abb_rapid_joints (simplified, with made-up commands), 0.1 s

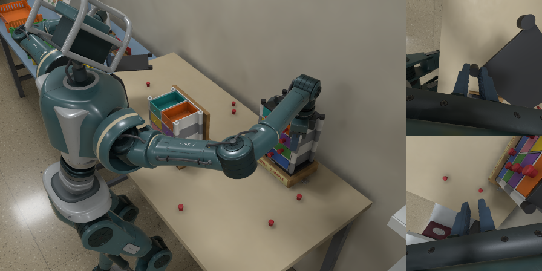R joints 120 61 -111 77 -77 99 65, 488 -435 257, 0 0 -100, 77 64 0, 16. L joints 112 96 -88 139 -73 106 -45, 253 349 220, 1 -2 -100, 100 0 1, 17. Torso joints 403. Base. Camera -294 -984 1088, 46 59 -66, 80 -61 2
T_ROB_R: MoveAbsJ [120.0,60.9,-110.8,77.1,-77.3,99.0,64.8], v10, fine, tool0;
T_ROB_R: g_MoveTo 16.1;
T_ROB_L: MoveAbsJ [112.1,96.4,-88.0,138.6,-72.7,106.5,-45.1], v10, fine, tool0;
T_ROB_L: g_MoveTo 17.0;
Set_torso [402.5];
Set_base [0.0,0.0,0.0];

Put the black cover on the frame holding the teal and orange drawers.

T_ROB_R: MoveAbsJ [120.0,61.0,-110.8,77.1,-77.2,99.0,64.7], v10, fine, tool0;
T_ROB_R: g_MoveTo 16.7;
T_ROB_L: MoveAbsJ [113.3,84.3,-84.2,139.3,-65.2,105.2,-44.7], v500, fine, tool0;
T_ROB_L: g_MoveTo 0.5;
Set_base [-0.2,0.1,0.0];
